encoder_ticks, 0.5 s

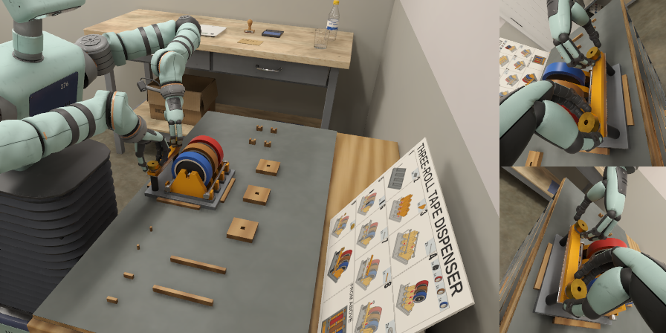R joints 104 70 -77 129 101 -57 36, 445 -65 102, 0 -2 -100, 42 91 -2, 30, tips 13 18 105, 20 60 106, 5 61 105. L joints 102 70 -75 132 94 -63 55, 446 67 101, -1 1 -100, -58 81 2, 30, tips 13 -18 104, 20 -60 105, 6 -61 105. Torso joints 134. Base. Camera 853 -788 621, -18 82 -54, 97 25 5
3230,2849,1169,3512,3203,1398,2462,30,13,18,105,20,60,106,5,61,105,3209,2843,1199,3545,3123,1328,2670,30,13,-18,104,20,-60,105,6,-61,105,134,0,0,2048

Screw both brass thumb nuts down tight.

3147,2708,1277,3244,3762,1071,1645,30,13,18,105,20,61,106,5,60,105,3439,2662,1012,3577,3180,876,3725,29,13,-19,104,20,-60,105,6,-60,105,134,0,0,2048
